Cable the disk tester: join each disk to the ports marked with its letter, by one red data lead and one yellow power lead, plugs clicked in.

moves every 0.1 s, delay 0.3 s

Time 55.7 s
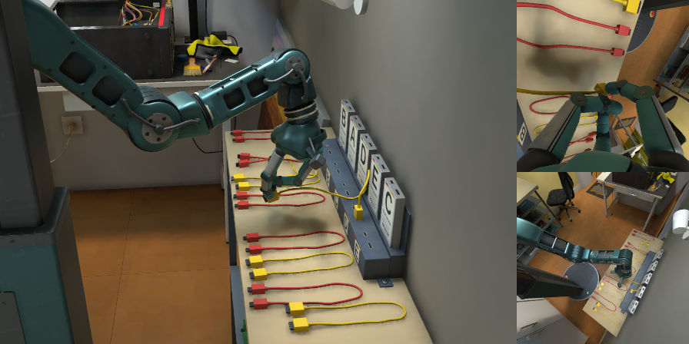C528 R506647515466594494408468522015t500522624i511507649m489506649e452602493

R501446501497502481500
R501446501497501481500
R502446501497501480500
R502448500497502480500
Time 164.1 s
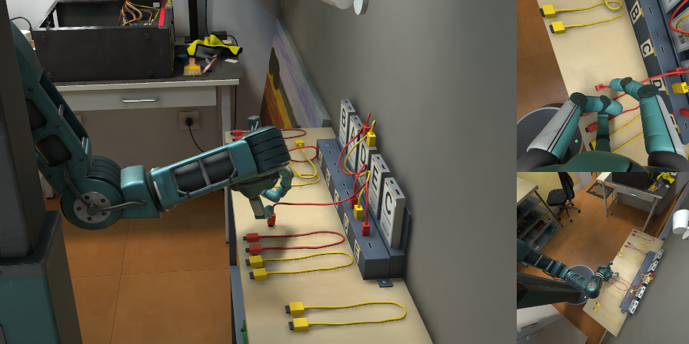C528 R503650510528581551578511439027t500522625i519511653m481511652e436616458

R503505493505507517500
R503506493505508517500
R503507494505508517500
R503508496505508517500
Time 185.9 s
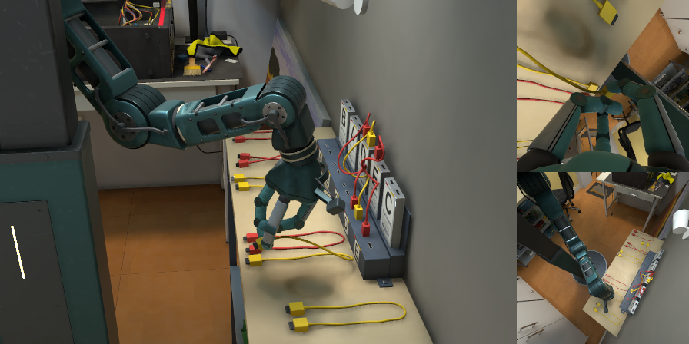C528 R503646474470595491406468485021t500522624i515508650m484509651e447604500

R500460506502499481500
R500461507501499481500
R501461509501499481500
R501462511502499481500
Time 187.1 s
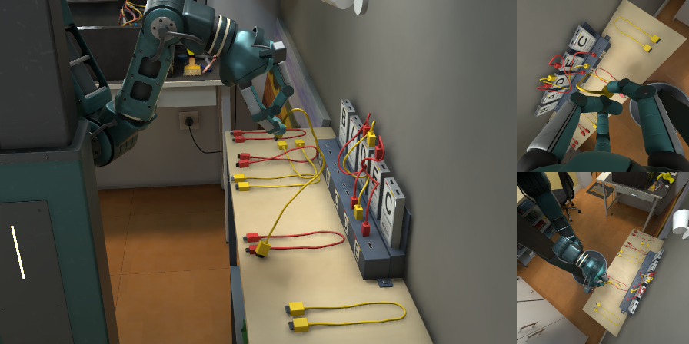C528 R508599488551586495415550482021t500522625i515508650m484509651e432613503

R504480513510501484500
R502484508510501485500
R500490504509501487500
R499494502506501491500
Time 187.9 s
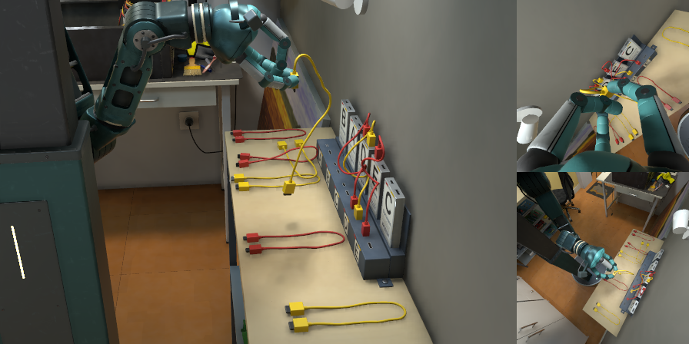C528 R512584499581558506442581494021t500522625i515508650m484509651e421618509

R500500499
hold
hold
hold
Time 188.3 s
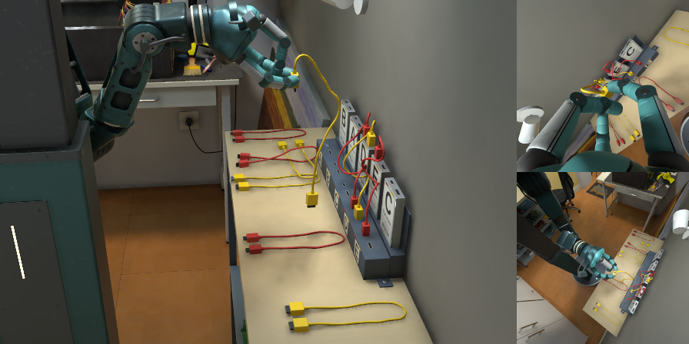C528 R512584499582557506443582495021t500522624i515508650m484509651e419619510

hold
hold
hold
hold
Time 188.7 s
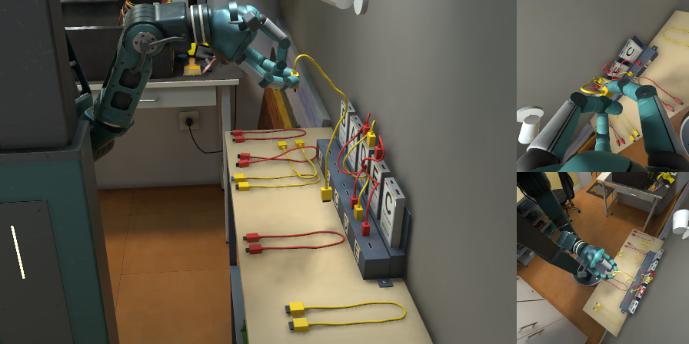C528 R512584498582557506443582495021t500522624i515508650m484509651e420619510

hold
hold
hold
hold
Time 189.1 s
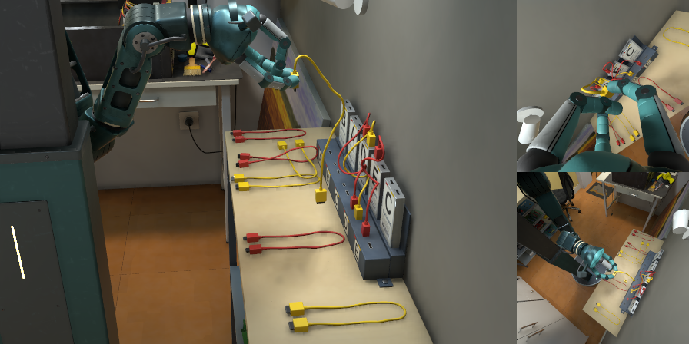C528 R512583498582557506443582495021t500522625i515508650m484509651e420619510

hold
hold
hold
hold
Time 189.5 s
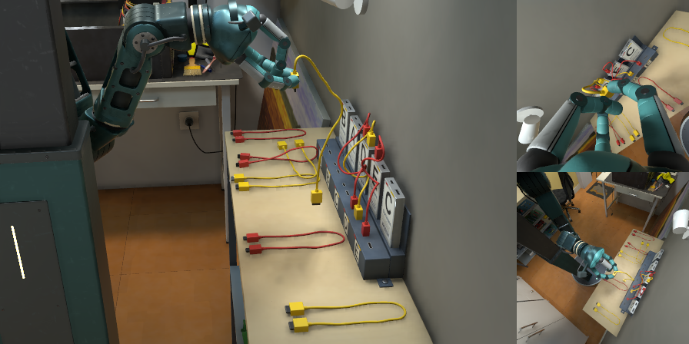C528 R512583498582557506443582495021t500522624i515508650m484509651e420619510

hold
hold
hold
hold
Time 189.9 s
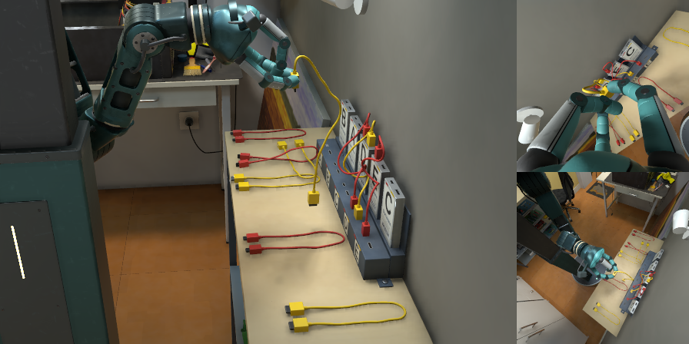C528 R512584498582557506443582495021t500522625i515508650m484509651e420619510

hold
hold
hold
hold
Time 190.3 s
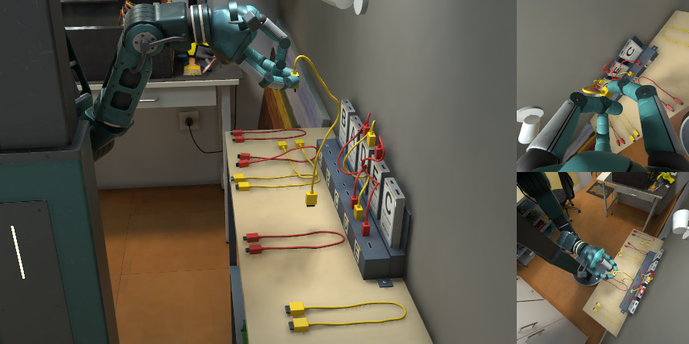C528 R512584498582557506443582495021t500522624i515508650m484509651e420619510

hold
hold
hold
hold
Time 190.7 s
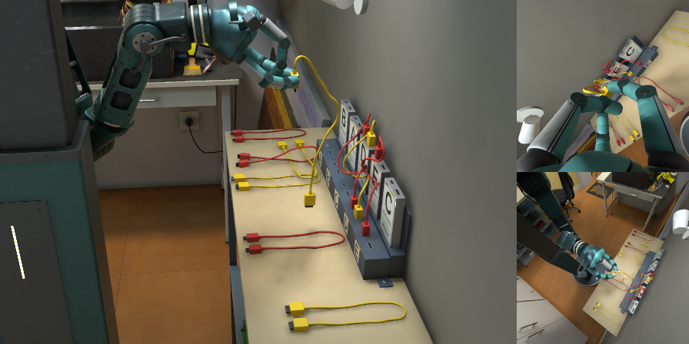C528 R512584498582557506443582495021t500522625i515508650m484509651e420619510

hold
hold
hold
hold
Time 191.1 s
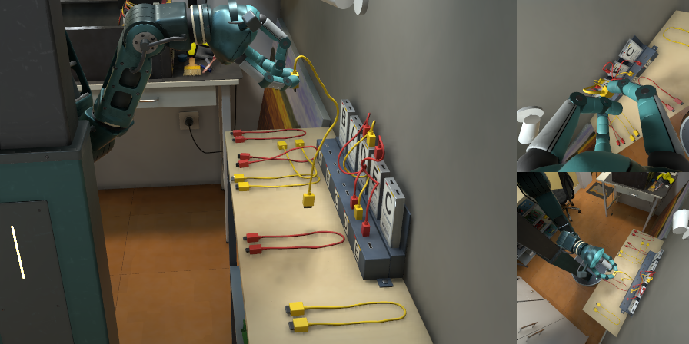C528 R512584498582557506443582495021t500522624i515508650m484509651e420619510

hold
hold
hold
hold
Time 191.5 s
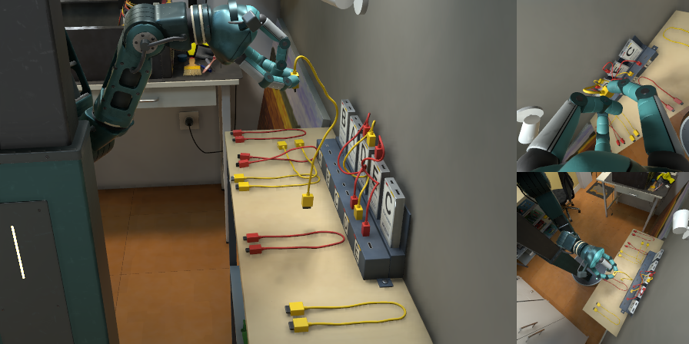C528 R512584498582557506443582495021t500522624i515508650m484509651e420619510

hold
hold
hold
B494500500
B480500500
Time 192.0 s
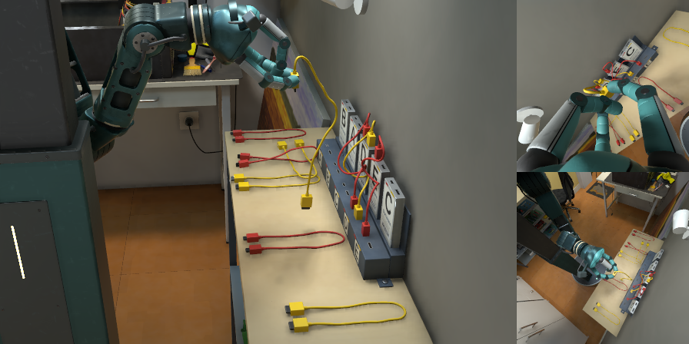C528 R512584498582557506443582495021t500522625i515508650m484509651e420619510

B464500500
B454500500
R501500493 B453500501
B461500501
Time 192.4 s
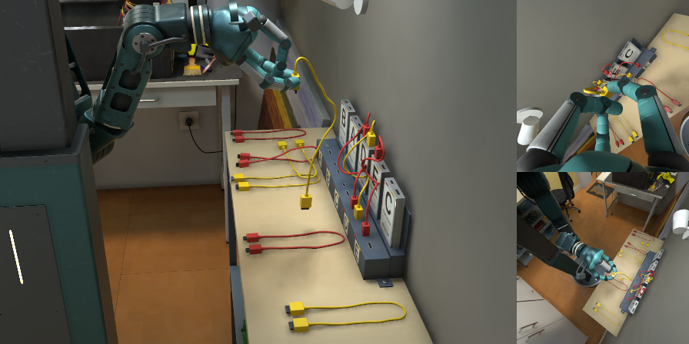C528 R512583495582557506443582494021t500522624i515508650m484509651e420619507

B477500500
hold
hold
hold
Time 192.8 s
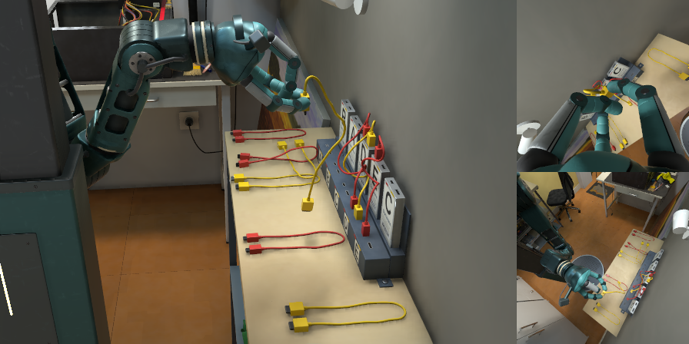C528 R515584474582557507443582495021t500522625i515508650m484509651e422619488

hold
hold
hold
hold
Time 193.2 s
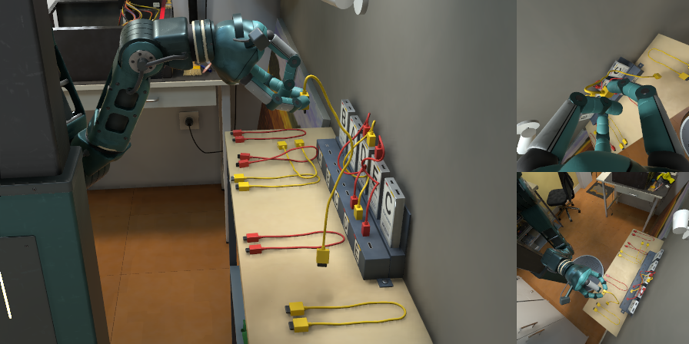C528 R514583476582557506443582495021t500522624i515508650m484509651e422619486

hold
hold
hold
hold
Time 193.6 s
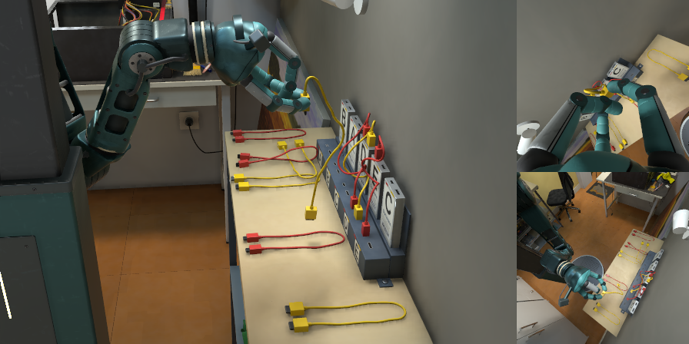C528 R515583475582557506443582495021t500522624i515508650m484509651e422619486

hold
R496500501
R491501500
R486505499
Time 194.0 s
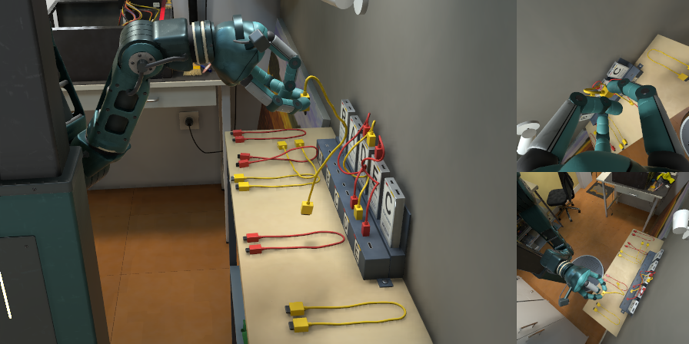C528 R515583475582557506443582495021t500522625i515508650m484509651e422619486

R483510499
R483516499
R487520499
R493523500
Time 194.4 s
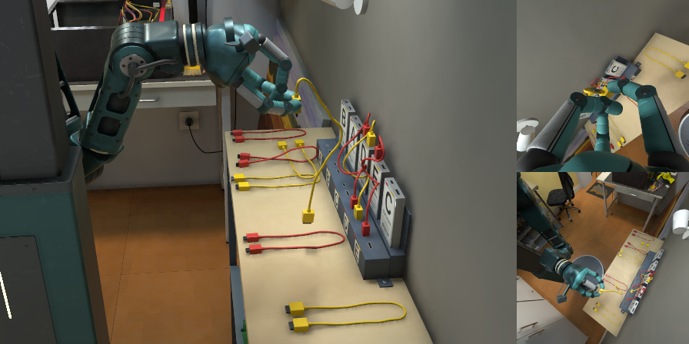C528 R510585475582557506443582495021t500522624i515508650m484509651e419619487

R498525500
R501522500
R503519500
R508525501
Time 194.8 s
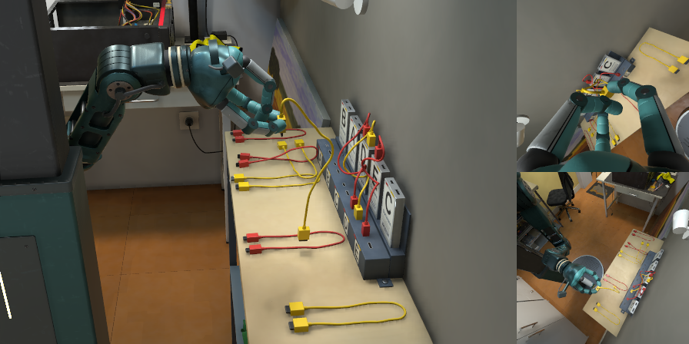C528 R506594475582557506443582495021t500522625i515508650m484509651e408622492

R514535502
R522541504
R529542505
R534541505
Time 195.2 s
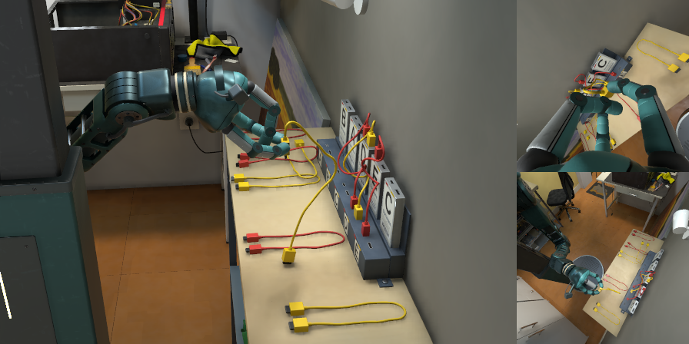C528 R508604475582557506443582495021t500522624i515508650m484509651e403622495

R537539504
R538537505
R539536505501500500500
R537535505
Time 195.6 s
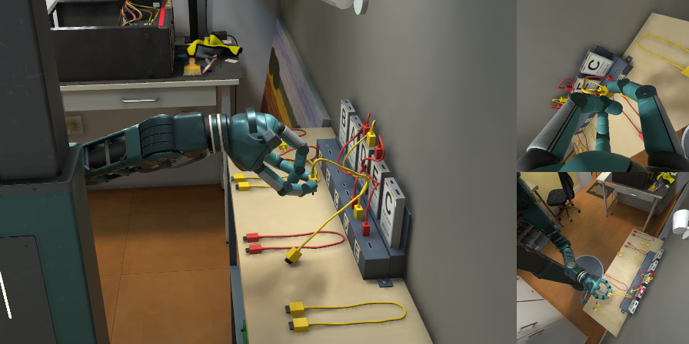C528 R521622477582557506443582495021t500522625i515508650m484509651e404622495

R533533505
R526528503
R520523502
R513516501
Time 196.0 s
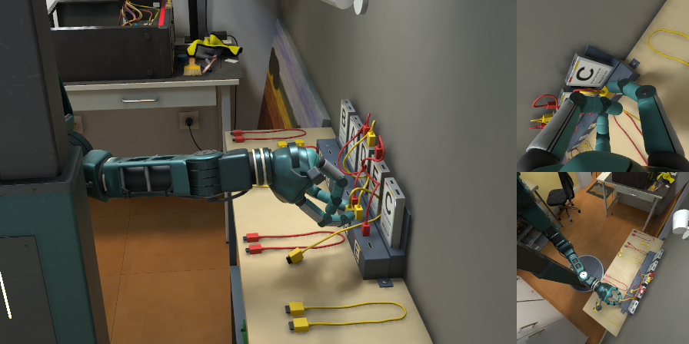C528 R537637479582557507443582496021t500522624i515508650m484509651e415621492

R508510501
R504504501
hold
hold
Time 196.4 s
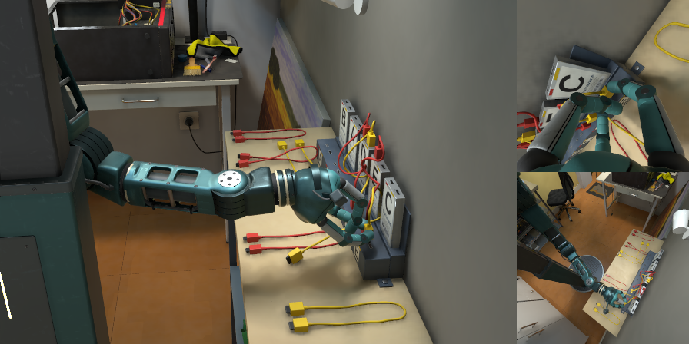C528 R545646479582557507443582496021t500522624i515508650m484509651e423619491

hold
R500500499504499502500
R500501499508499504500
R501502498510499504500
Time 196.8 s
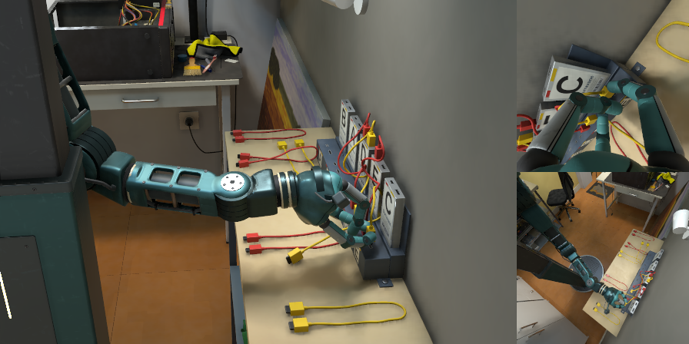C528 R545646480582557507443582496021t500522625i515508650m484509651e425618490

R501502498510499504500
R501503498
R501504500
R501504500498500500500
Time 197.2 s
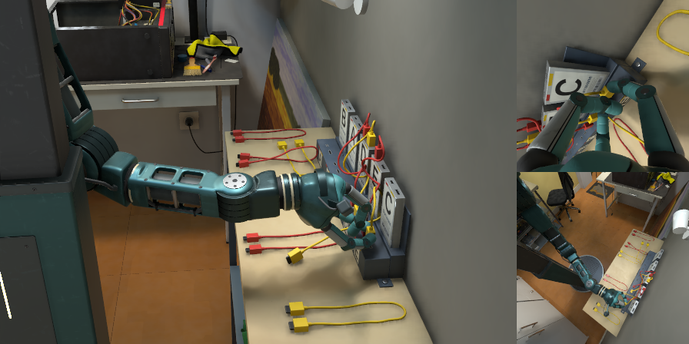C528 R545647479579559515439579504021t500522624i515508650m484509651e426618489

R501503499495500499500
R500503501490500499500
R500503503487501499500
R500504503
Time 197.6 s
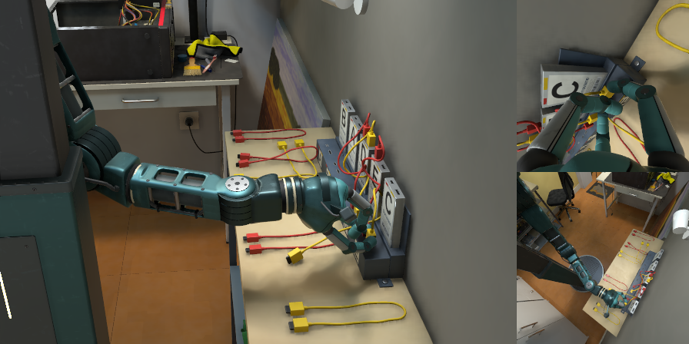C528 R546648479578560516438579505021t500522625i515508650m484509651e427617489

R500506501498500500500
R501508500502500501500
R502510500502500501500
R503511501
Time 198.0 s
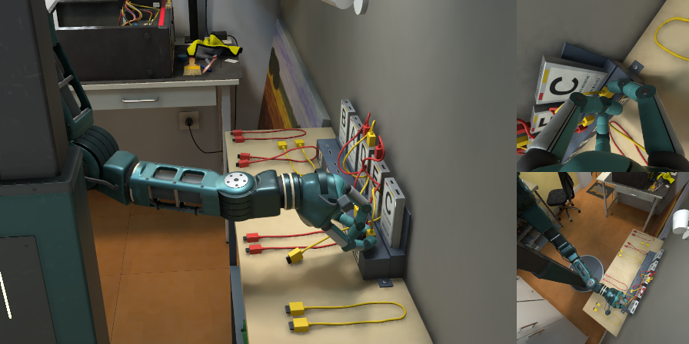C528 R546649480579561508440580495021t500522624i515509650m485509651e426618490

R503513501
R503513501
R503512501
R501512501
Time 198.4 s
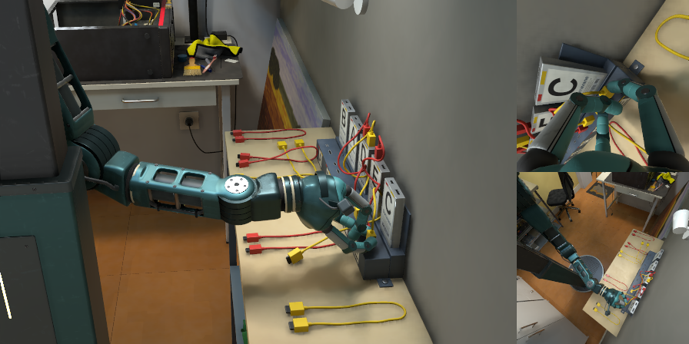C528 R546649479579560510440580497021t500522625i515509650m485509650e427617490

R499512501
R499510500
hold
R502510500
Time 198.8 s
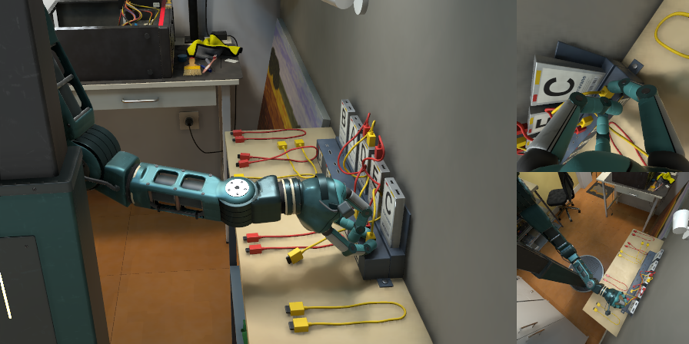C528 R546650480579560510440580497021t500522624i515509650m485508650e427617489

R504510501
hold
hold
R502510501
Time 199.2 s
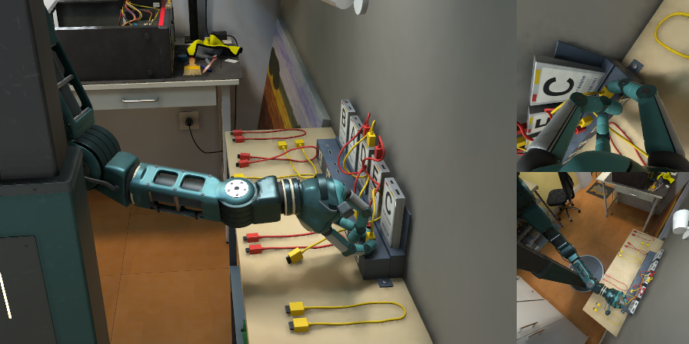C528 R546650480580560510440580497021t500522624i515509650m485509650e427617489

R501509500
R501507500
R501504500
R500502500
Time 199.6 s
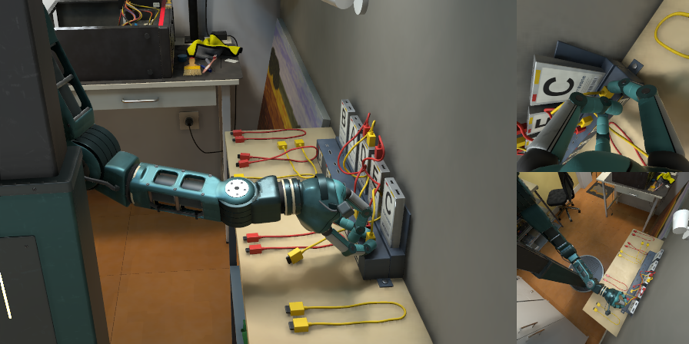C528 R546650480579560510440580497021t500522625i515509650m485509650e428617489

R500500500
hold
hold
hold
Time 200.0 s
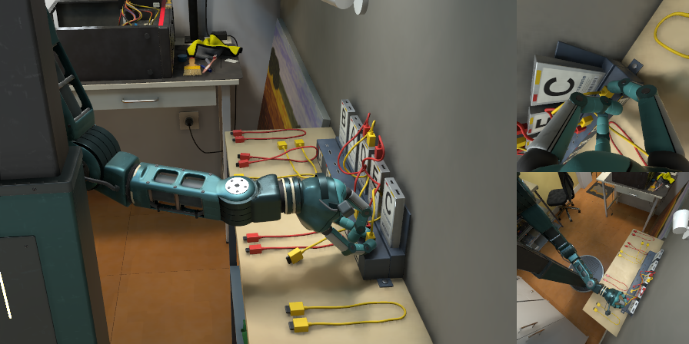C528 R546650480579561510439579497021t500522624i515509650m485509650e427617490

Ri512507499m492505499
Ri510506498m488507499
Ri511506497m489506498
R500500501i507504500m486508500
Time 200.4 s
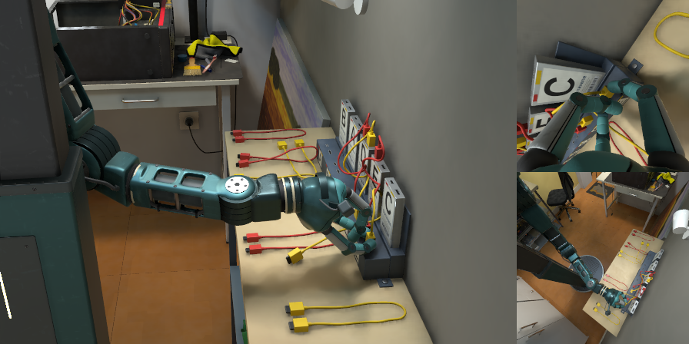C528 R546650480579561510439579497021t500522625i515509650m485509650e427618490

Ri501501501m489506503
Ri498499502m494504505
Ri497498501m503498504
Rm510494503
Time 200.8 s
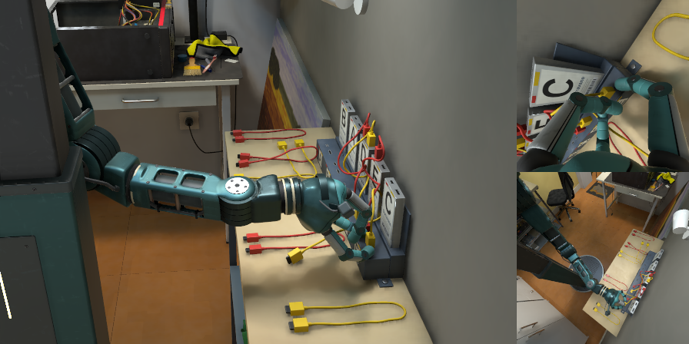C528 R546650479579561509439579497036t500522624i526515648m477514647e427618490

Rm511494502
Rm510494501
Rm505497500
Ri499500501m499500499
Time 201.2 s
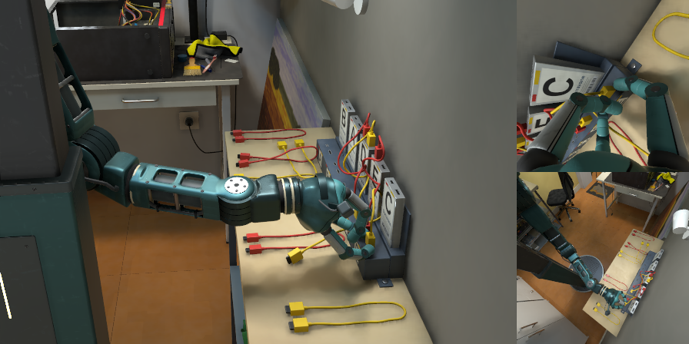C528 R545650479579561510439579497030t500522625i524514649m482510651e426618490

Rm493504497
R499498499m489506498
R494497499500500500500m489506497
R486496500498497503500m489507498
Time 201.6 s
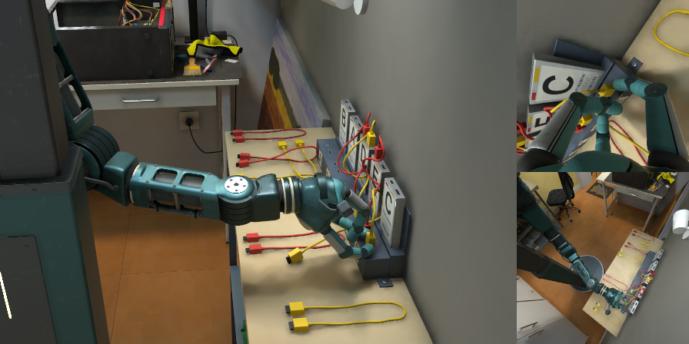C528 R545650480579561510439579497028t500522624i523513650m485509652e426618490

R480495500496494507500m494504500
R477497499495492511500i500500501m503498503
R475500499494491515500i499500502m508495504
R474501499493491517500
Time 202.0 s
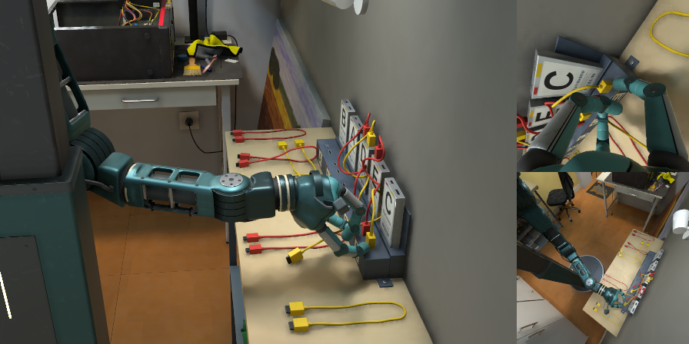C528 R542649480577563511437577493036t500522624i523513650m473515648e424618490

R474501500493492517500m505497501
R474502500493492517500
R475502501493493517500
R475501503493493517500
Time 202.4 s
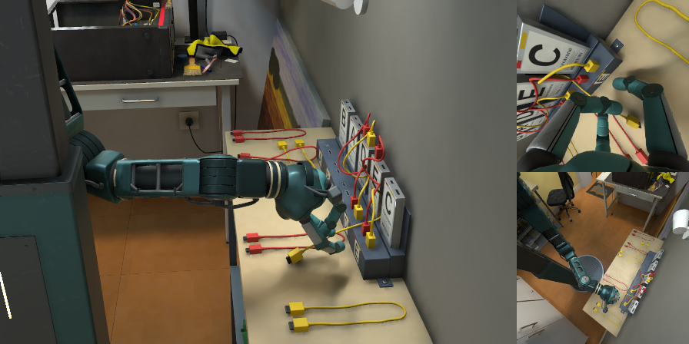C528 R531649480560579513424561478031t500522625i523513652m479512652e420619490

R476500505492494518500
R481500508492495518500
R488501511493496518500
R498507510493496518500
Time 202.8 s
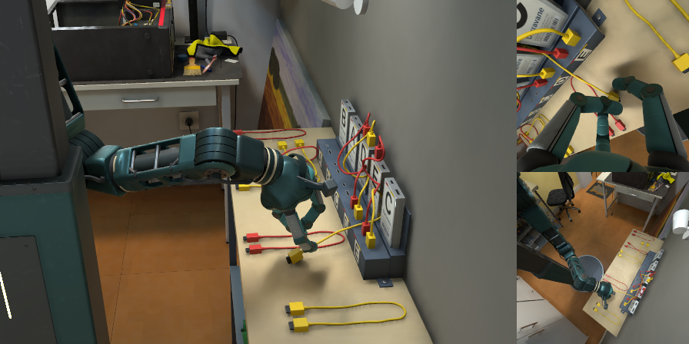C528 R519650481538592509415538465030t500522624i522513652m481511652e421619489

R505511506493497518500
R506511503495498514500
R503507502497499508500
hold
